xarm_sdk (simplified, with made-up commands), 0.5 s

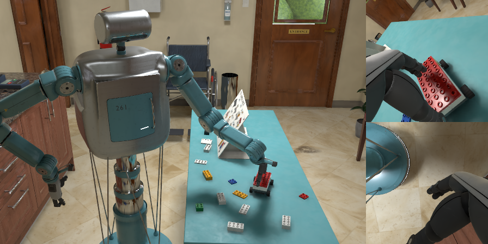R -3 -303 767, -73 41 -55, 45 -33 -83, 96, tips 15 -12 123, 21 106 124, 4 106 125. L 371 517 805, -1 0 -100, 63 -78 0, 96, tips 15 12 123, 21 -106 124, 4 -106 125. Base. Camera 1469 -447 1707, -82 42 -40, 46 89 0
right.set_servo_cartesian([-3.3, -302.8, 766.6, -123.5, 3.2, 58.6])
right.set_gripper_position(850)
right.move_thumb(15.0, -12.1, 123.0)
right.move_index(21.2, 105.7, 124.2)
right.move_middle(4.1, 106.4, 125.3)
left.set_servo_cartesian([370.6, 516.5, 805.4, -179.9, 0.3, 39.2])
left.set_gripper_position(850)
left.move_thumb(15.4, 11.7, 123.2)
left.move_index(20.6, -105.7, 124.2)
left.move_middle(3.7, -105.8, 125.5)
base.move(0.0, 0.0, 0.0)

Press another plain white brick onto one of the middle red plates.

right.move_thumb(15.0, -12.0, 123.1)
right.move_index(21.2, 105.6, 124.3)
right.move_middle(4.0, 106.3, 125.3)
left.set_servo_cartesian([408.8, 458.1, 820.1, -179.8, 0.3, 23.6])
left.set_gripper_position(692)
left.move_thumb(14.6, -0.5, 124.3)
left.move_index(21.3, -92.6, 125.4)
left.move_middle(3.7, -93.5, 125.2)
